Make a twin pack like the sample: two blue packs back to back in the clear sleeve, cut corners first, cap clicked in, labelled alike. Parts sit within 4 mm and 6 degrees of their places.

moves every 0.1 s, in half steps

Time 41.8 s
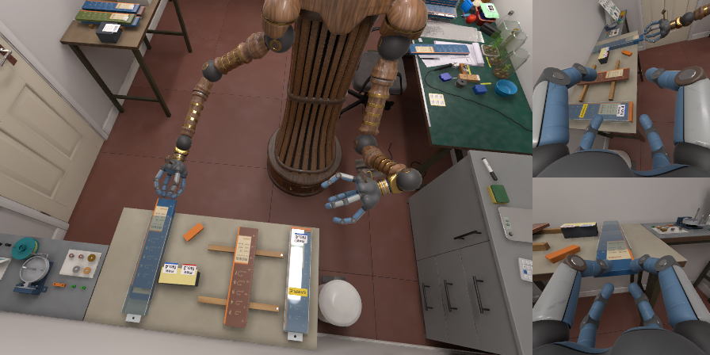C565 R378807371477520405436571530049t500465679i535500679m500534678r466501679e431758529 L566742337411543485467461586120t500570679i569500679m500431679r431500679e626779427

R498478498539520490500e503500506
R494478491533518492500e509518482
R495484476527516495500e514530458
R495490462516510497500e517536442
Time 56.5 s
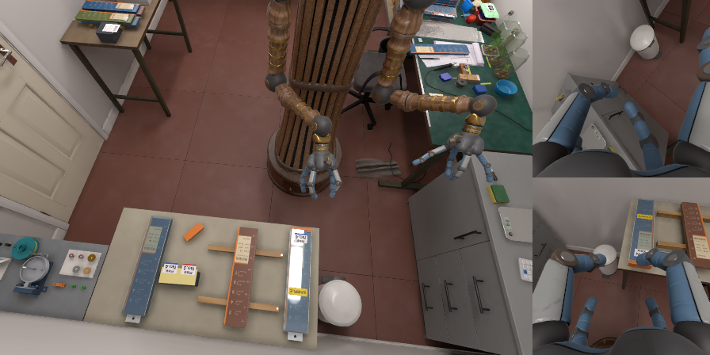C565 R562764357505563422426555540120t500450679i550500679m500590679r410500679e513748501 L695746369487575435405508529195t500647656i522500679m500362662r478500679e645747482

B499487505
B499482506
B500478508
B500474510
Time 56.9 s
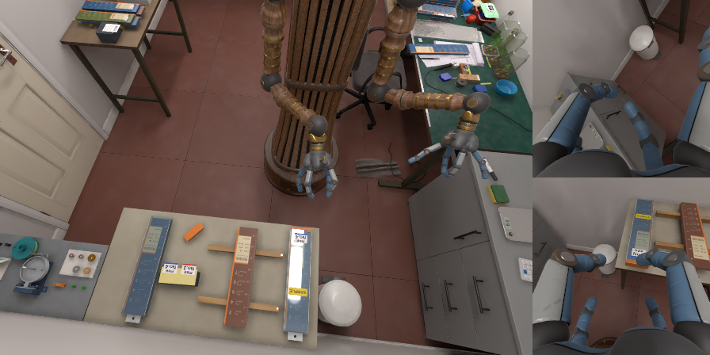C565 R558764357506563422426555538120t500450679i550500679m500590679r410500679e506748501 L690746373488575435404508527195t500647656i522500679m500361662r478500679e639747485

B499470512
B499466513
B499462514
L496496503 B500458516
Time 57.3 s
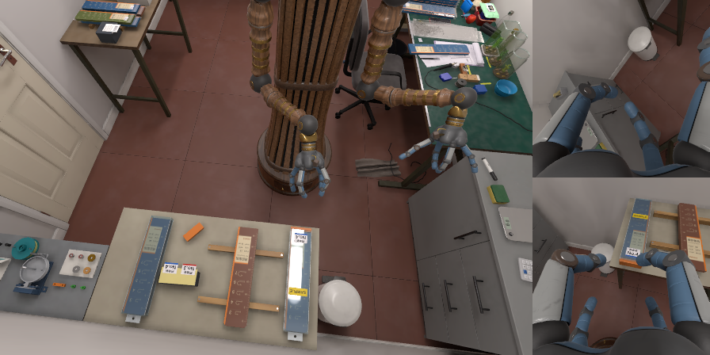C565 R549764358509563423424555535120t500450679i550500679m500590679r410500679e492748500 L682746379490575434403508523195t500647656i522500679m500361662r478500679e625747489

B500455518
B499451519
B499448519
B499445521
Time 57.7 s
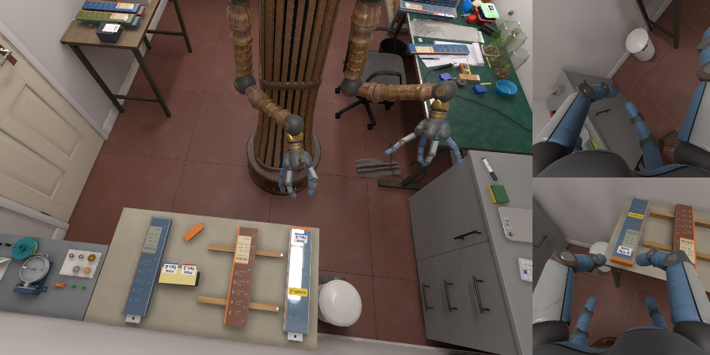C565 R539765359513563423422555532120t500450679i550500679m500590679r410500679e472748497 L670746386494575434402508518195t500647656i522500679m500361662r478500679e605747494

B499443522
B500440523
B500437524
B499435525
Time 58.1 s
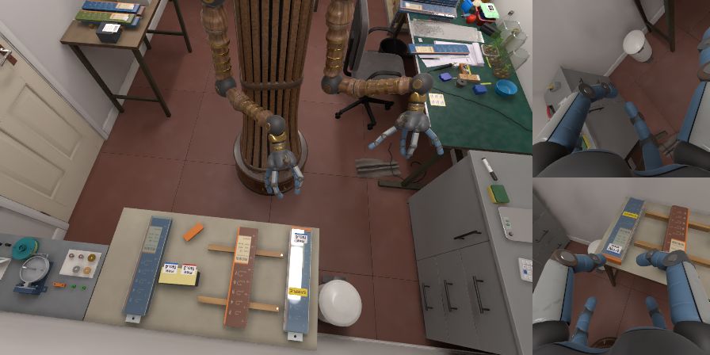C565 R523764358519563425420555525120t500450679i550500679m500590679r410500679e448748491 L651746396499575434401508511195t500647656i522500679m500361662r478500679e581747498

B499433526
B500431526
B500430527
B500429527
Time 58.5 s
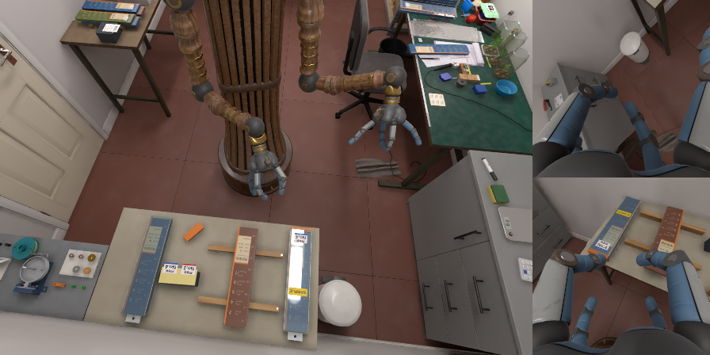C565 R507764357525563426419555519120t500450679i550500679m500590679r410500679e420748483 L633746404504575434400508504195t500647656i522500679m500361662r478500679e552747501

B499428528
B499427528
B500427528
B500427528
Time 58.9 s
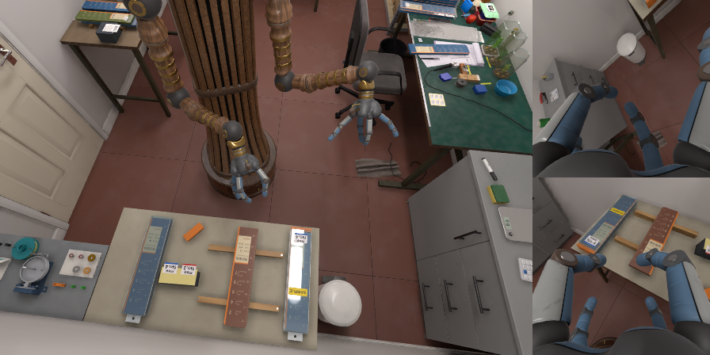C565 R488764354532563429417555511120t500450679i550500679m500590679r410500679e391748472 L607746413510575434401508494195t500647656i522500679m500361662r478500679e522747501

B500427528
B500427528
B500428527
B499429527
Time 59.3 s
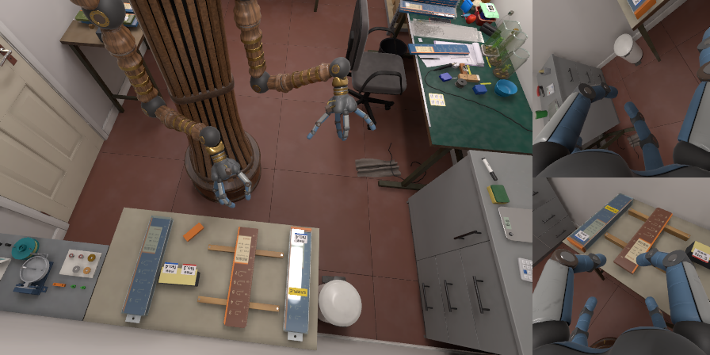C565 R470764349538563432416555504120t500450679i550500679m500590679r410500679e364748459 L584746418516575436401508485195t500647656i522500679m500361662r478500679e491747498

B499431527
R498498502 B499432526
B500434525
B500436525
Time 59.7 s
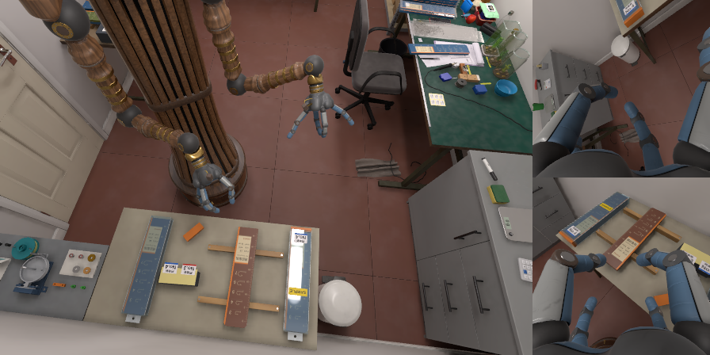C565 R454764343543563435416555497120t500450679i550500679m500590679r410500679e339748444 L562746422521575437403508477195t500647656i522500679m500361662r478500679e463747494

B499438524
B499440523
B500443522
B500446521
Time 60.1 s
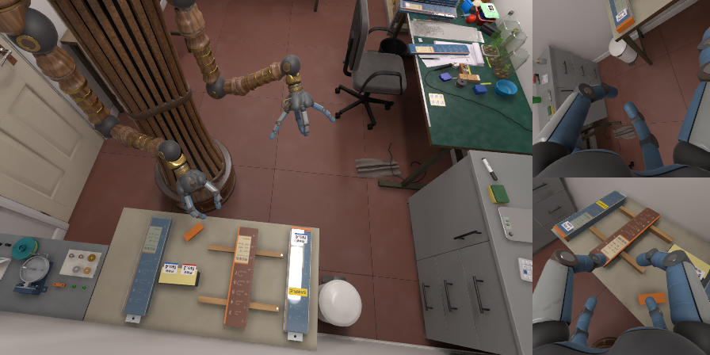C565 R440764337548563439417555491120t500450679i550500679m500590679r410500679e319748429 L543746423526575439405508470195t500647656i522500679m500361662r478500679e438747488

B499449519
B499452518
B499456517
B499459516
